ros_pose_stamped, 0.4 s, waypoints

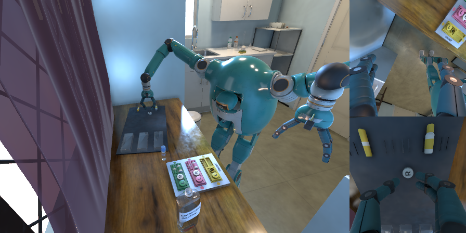R 311 -549 67, 1 0 -100, -79 62 0, 33, tips 0 -26 145, 12 24 146, -12 24 146. L 341 398 303, 0 0 -100, 0 -100 0, 126, tips 0 75 145, 12 -74 147, -12 -74 147. Base. Camera 935 433 689, -57 -63 -53, -73 68 -2
right_pose: {position: {x: 0.3112, y: -0.5486, z: 0.0674}, orientation: {x: -0.438, y: 0.899, z: -0.001, w: 0.003}}
right_gripper: {position: 0.0326}
right_thumb: {thumb_x: 0.0000, thumb_y: -0.0256, thumb_z: 0.1454}
right_index: {index_x: 0.0115, index_y: 0.0240, index_z: 0.1461}
right_middle: {middle_x: -0.0115, middle_y: 0.0244, middle_z: 0.1463}
left_pose: {position: {x: 0.3406, y: 0.3978, z: 0.3030}, orientation: {x: 1.000, y: 0.000, z: 0.000, w: 0.000}}
left_gripper: {position: 0.1261}
left_thumb: {thumb_x: 0.0000, thumb_y: 0.0751, thumb_z: 0.1454}
left_index: {index_x: 0.0115, index_y: -0.0741, index_z: 0.1465}
left_middle: {middle_x: -0.0115, middle_y: -0.0741, middle_z: 0.1465}
base: {forward: 0.0000, left: 0.0000, turn_left: 0.000}

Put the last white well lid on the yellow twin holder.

right_pose: {position: {x: 0.3109, y: -0.5487, z: 0.0236}, orientation: {x: -0.439, y: 0.898, z: 0.000, w: 0.003}}
right_thumb: {thumb_x: 0.0000, thumb_y: -0.0236, thumb_z: 0.1454}
right_index: {index_x: 0.0115, index_y: 0.0225, index_z: 0.1461}
right_middle: {middle_x: -0.0115, middle_y: 0.0226, middle_z: 0.1464}
left_pose: {position: {x: 0.3405, y: 0.3977, z: 0.3029}, orientation: {x: 1.000, y: 0.000, z: 0.000, w: 0.000}}
base: {forward: 0.0000, left: 0.0001, turn_left: 0.000}
